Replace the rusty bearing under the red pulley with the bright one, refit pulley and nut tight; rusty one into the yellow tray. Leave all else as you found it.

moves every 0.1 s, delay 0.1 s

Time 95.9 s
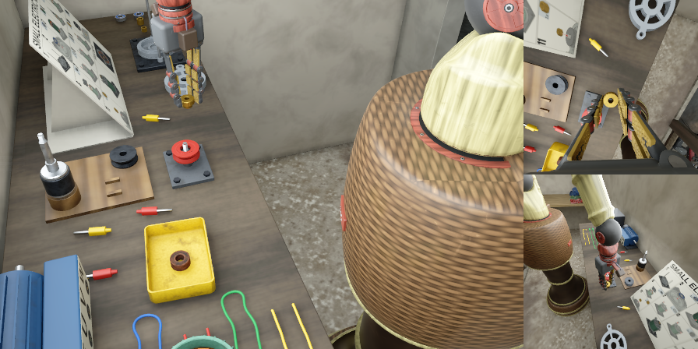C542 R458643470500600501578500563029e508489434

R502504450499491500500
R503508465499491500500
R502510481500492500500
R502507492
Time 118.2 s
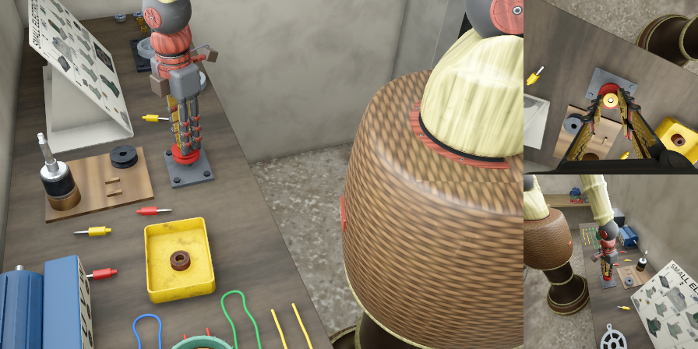C542 R458655448500600500561500421029e503493425

R501499499499554500500
R501499499499554501500
R501499499500555501500
R501499499500555500500
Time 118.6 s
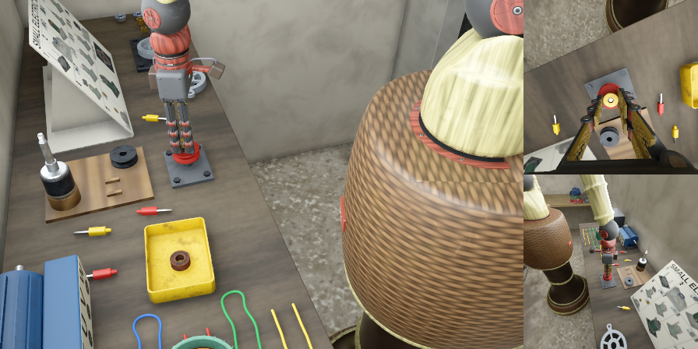C542 R458655448500600500487500401029e503493424

R501499499499554500500
R501499499499554501500
R501499499500554501500
R501498500500554501500
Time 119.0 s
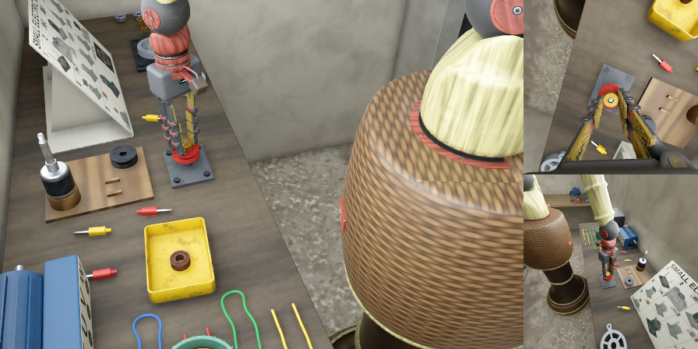C542 R458655448500600500420500439029e503493424

R501498500500554501500
R501498500500554501500
R501498500500554501500
R501498499500554501500
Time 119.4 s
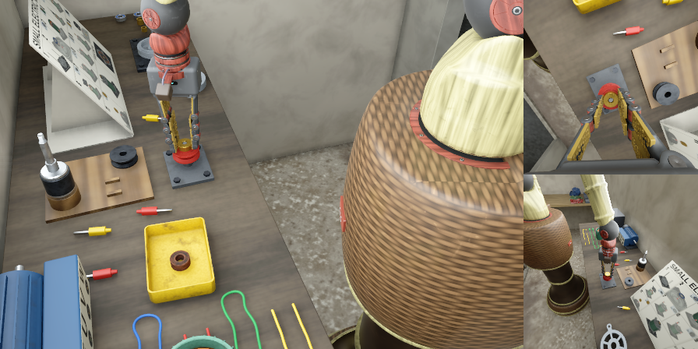C542 R458655448501600500401501514029e503493424

R501499499500555501500
R501499500500555501500
R501499500500554501500
R501499500500554501500
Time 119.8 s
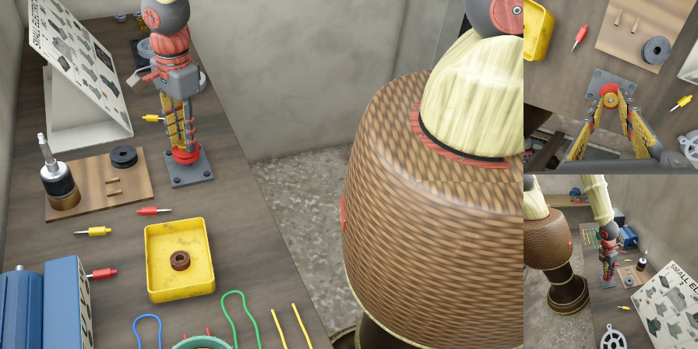C542 R458655448500600499440501580029e503494425

R501499499500554500500
R501499499500550500500
R501498499500532500500
R501498499500513500500
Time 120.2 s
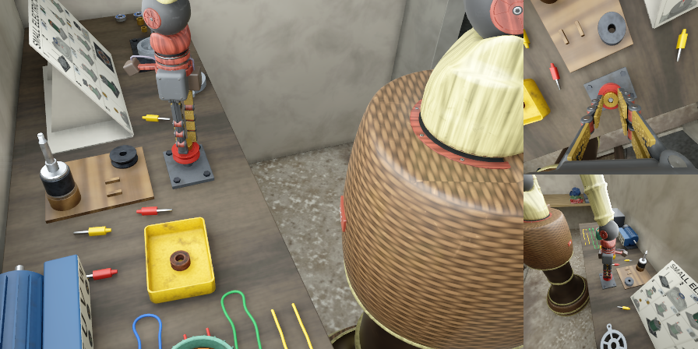C542 R458655448500600500513500599029e503494425

hold
hold
R502498500500497500510
R502498500500496500508
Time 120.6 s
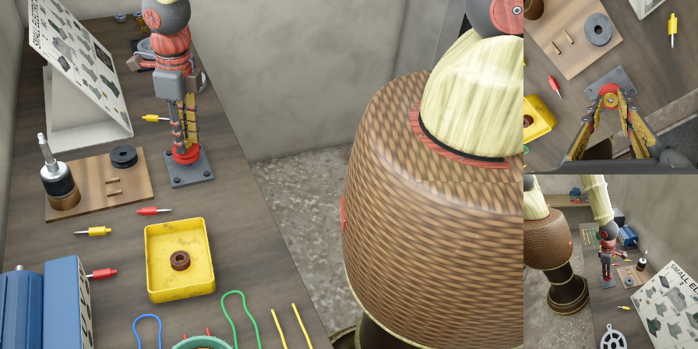C542 R458655448500600500524500597029e503493425

R502498500500497500500
R501498499500495500500
R501498499501477500500
R501499499501457500500
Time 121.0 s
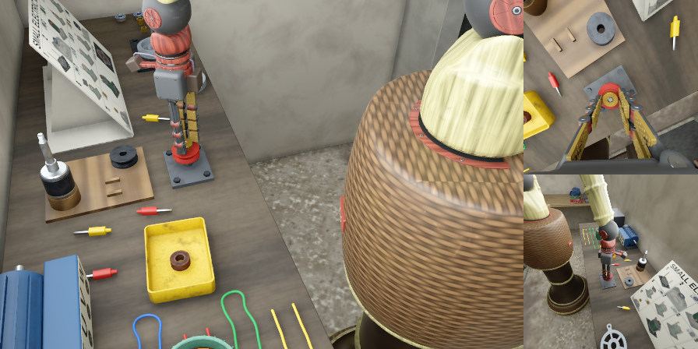C542 R459655448500600500518500598037e503493425

R501499499500447500500
R501498499500445500500
R501498499500444500500
R501498499501444500500
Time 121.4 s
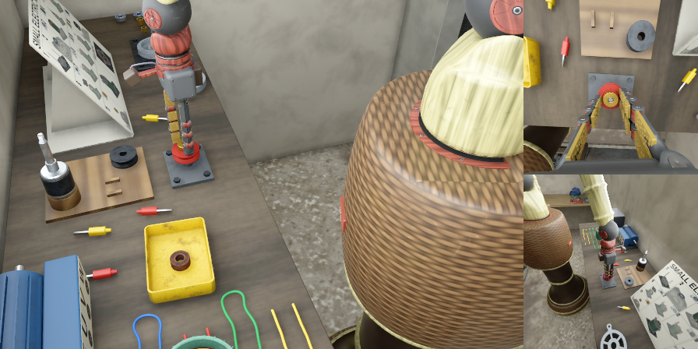C542 R458655448500600500451500587037e503493425

R501498499501445500500
R501498499500445500500
R501498499500445500500
R501498500501445500500
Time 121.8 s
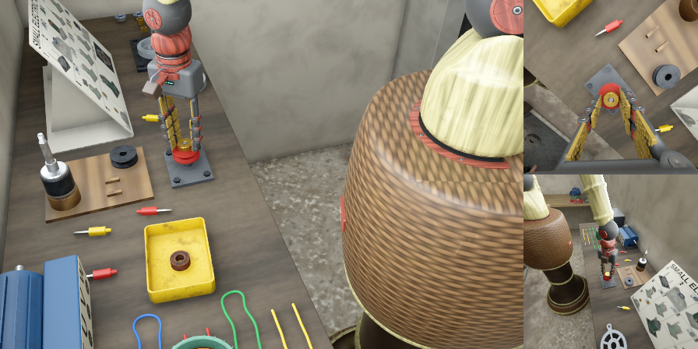C542 R459655448500600500403500524037e503493425

R501498500501444500500
R501499499500444499500
R501499499500445499500
R500498499501445500500
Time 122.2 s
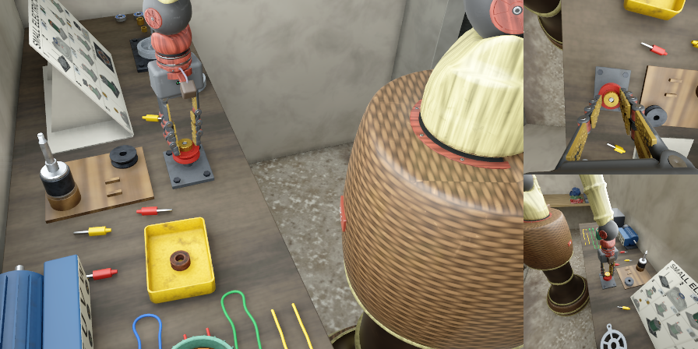C542 R459655448500600500416500446037e503494425

R501498499501445501500
R501498499500445500500
R501498499500445500500
R500498499501444500500
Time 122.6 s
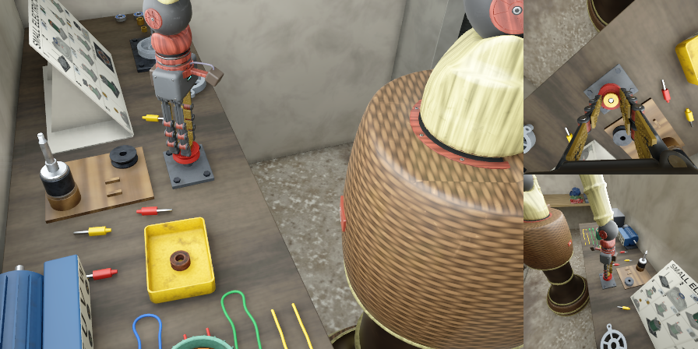C542 R459655448500600500480500402037e503493425

R501499499501444500500
R501498499501445500500
R501498499500445500500
R501498499500445500500
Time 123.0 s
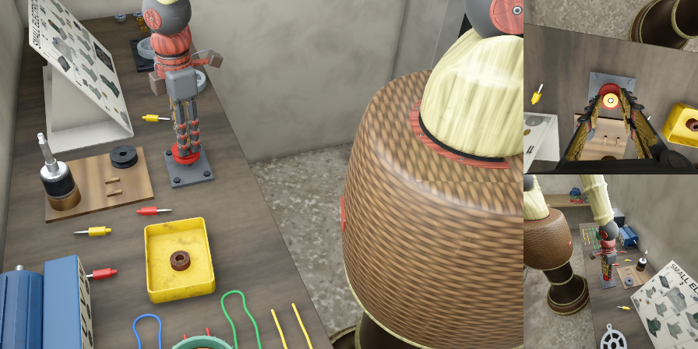C542 R458655448500600500557500418037e503494425

R501499499501445500500
R501498500501444500500
R501498499501444500500
R501498499501445500500
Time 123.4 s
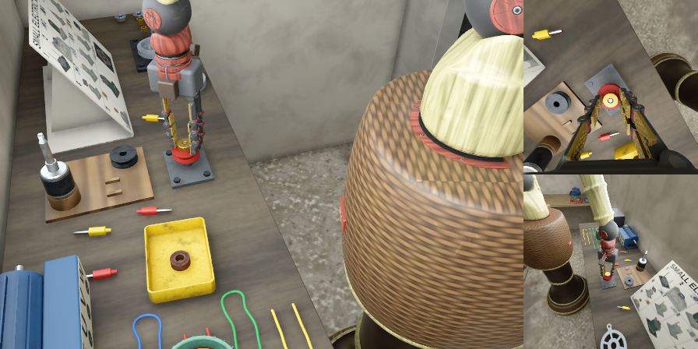C542 R459655448500600500599500485037e503494425

R501498499500445500500
R501498499500448500484
R501498499500465500500
R501499499500484500500
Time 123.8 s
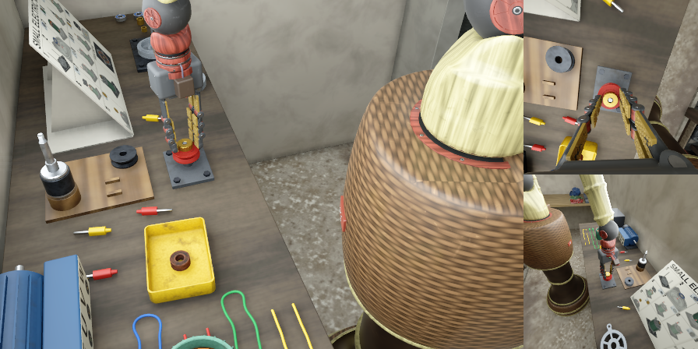C542 R458655448500600500581500559037e503493425

R500498499500495500500
R501498499500502500500
R502498500500522500500
R502498500500542500500
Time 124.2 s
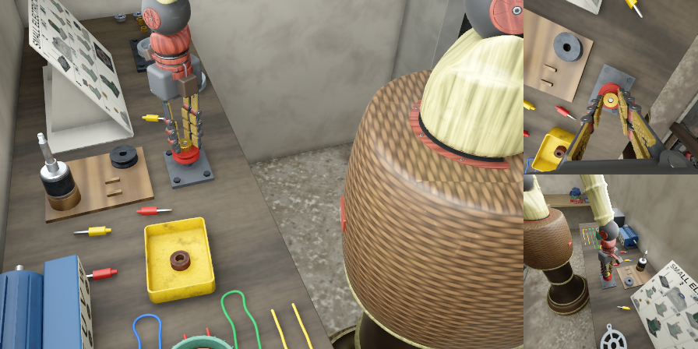C542 R458655448500600499572500570029e503494425

R501498499500552500500
R501498499500555500500
R501498499500555500500
R501498499500554500500
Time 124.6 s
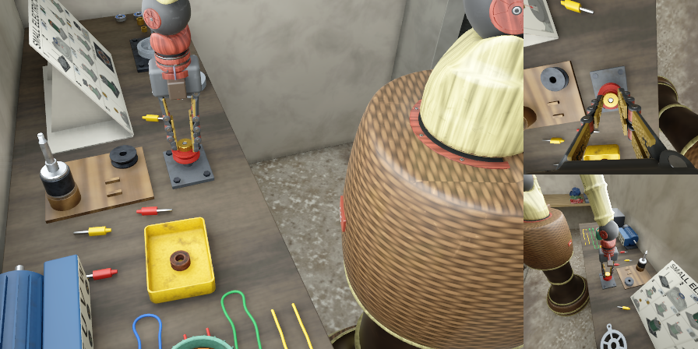C542 R458655448500600500600500509029e503494425

R501498500500554500500
R501498500500554501500
R502498499500554501500
R501498499500555500500
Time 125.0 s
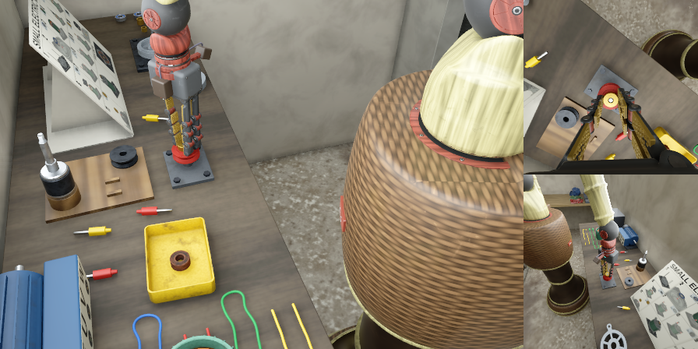C542 R458655448500600500576500435029e503494424

R501498499500555500500
R501498499500554501500
R501498500499554501500
R501498500499554501500
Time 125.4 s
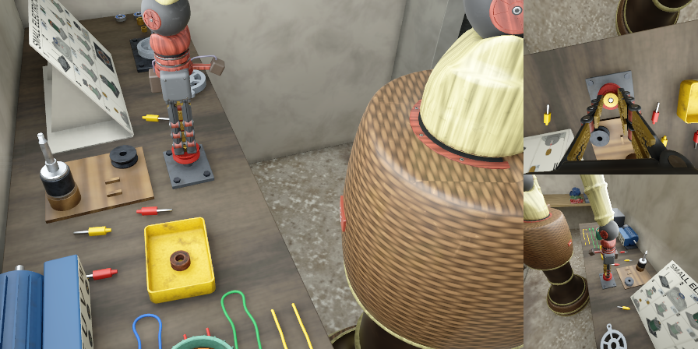C542 R458655448500600500508500400029e503494424

R501498499500554500500
R501498499500554500500
R501498499499554501500
R501498500500554501500
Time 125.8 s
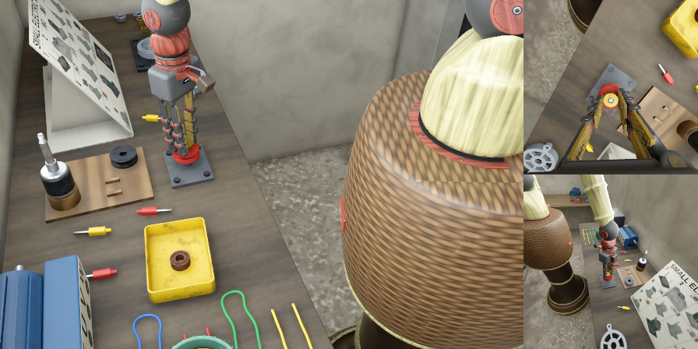C542 R458655448500600500435500424029e503494424

R501498500500554501500
R501498500499555501500
R501498500499555501500
R501498499500554501500
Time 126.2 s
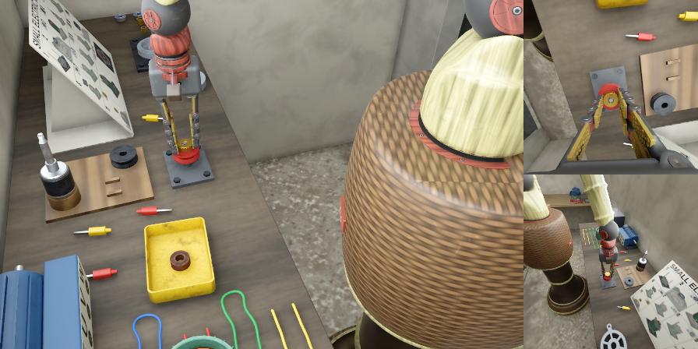C542 R458655448500600500400500493029e503494425

R501498499500554500500
R501498499500555500500
R501499500500555500500
R501499500500552500500
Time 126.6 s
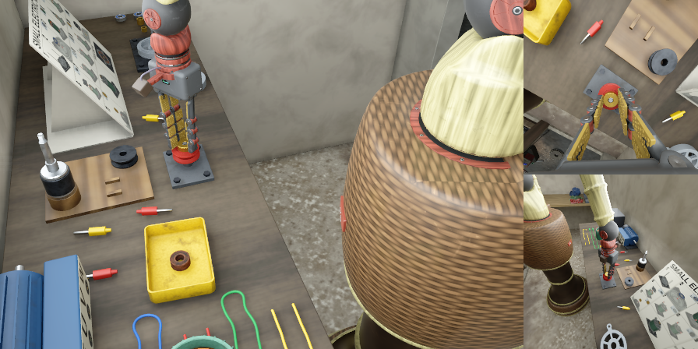C542 R458655448500600500424500565030e503494425

R501498500500534500500
hold
hold
hold
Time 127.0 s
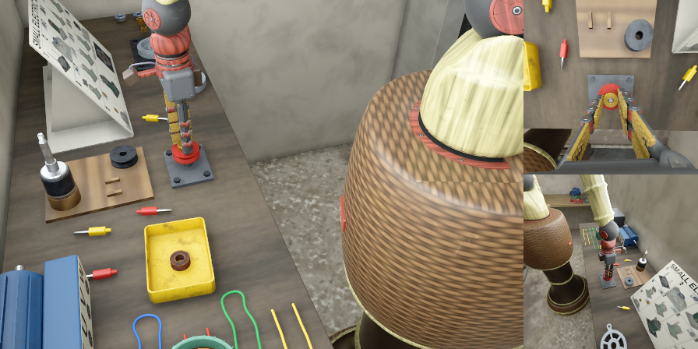C542 R458655448500600500464500593029e503494425

R502498500500501500531
hold
hold
R502496500501500500540
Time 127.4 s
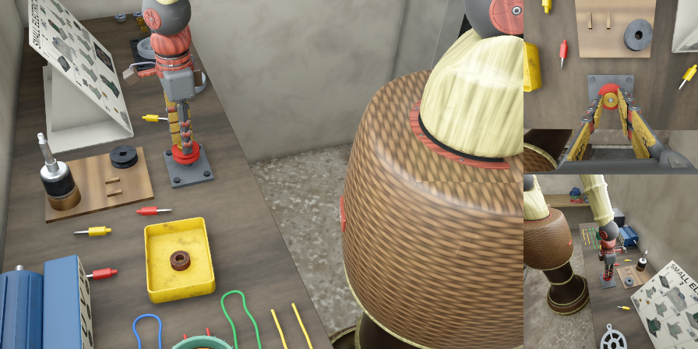C542 R458655448500600499464500593029e503494425

R502487499501500500540
R502476498500500500540
R505463497500500500540
R509454495500500500540
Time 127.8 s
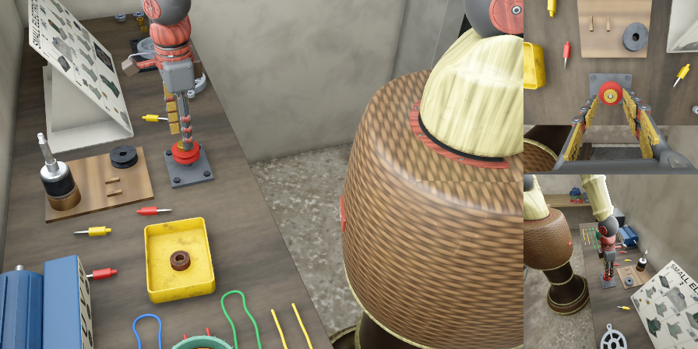C542 R459649448500600500465500593055e505490423

R514449492500500500540
R518452490500500499540
R518462491500500499540
R515474492499500499540
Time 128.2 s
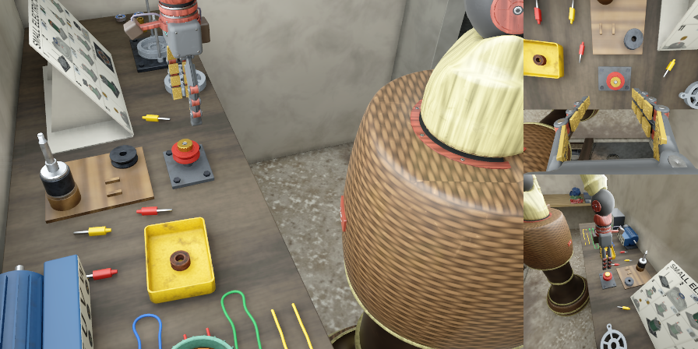C542 R465629445499600501465499594091e517476417

R509487495499500499536
hold
hold
hold
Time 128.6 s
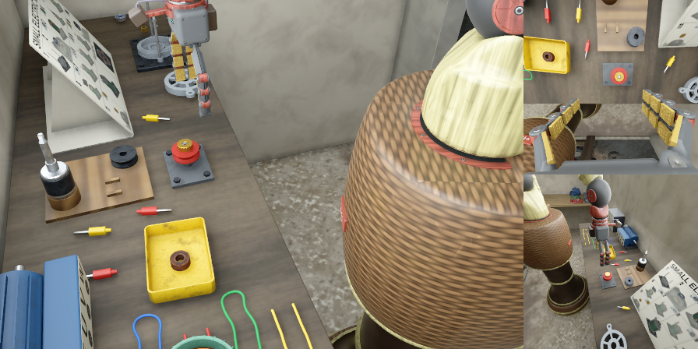C542 R468625444500600500465500594126e522471414

hold
hold
hold
hold
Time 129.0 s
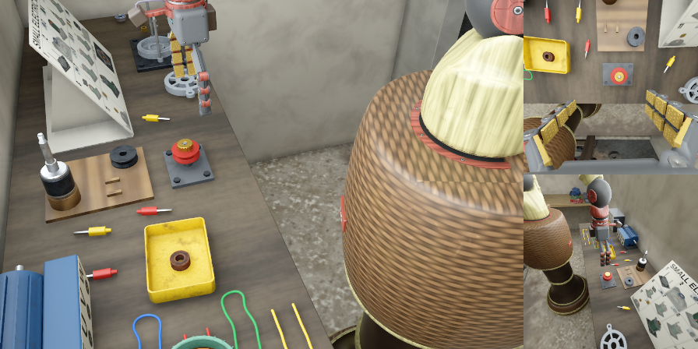C542 R468625444500600500465500594131e522471415

hold
hold
hold
hold
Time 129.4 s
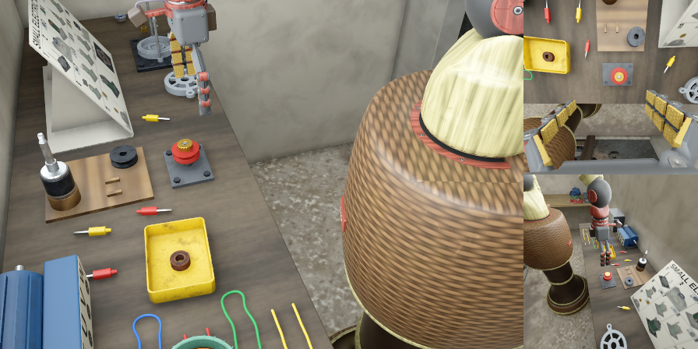C542 R467625444500600500465500594131e522471415

hold
hold
hold
hold
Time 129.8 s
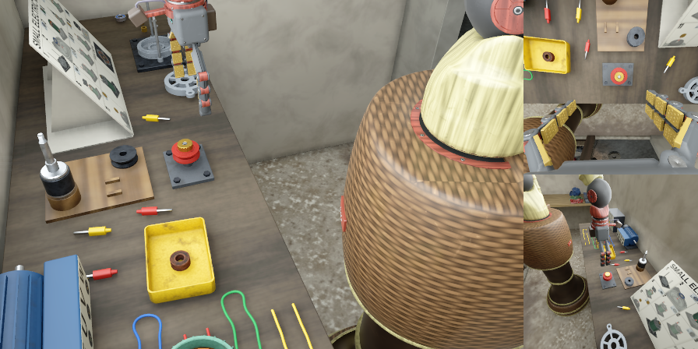C542 R467625444500600500465500594131e522471415

done
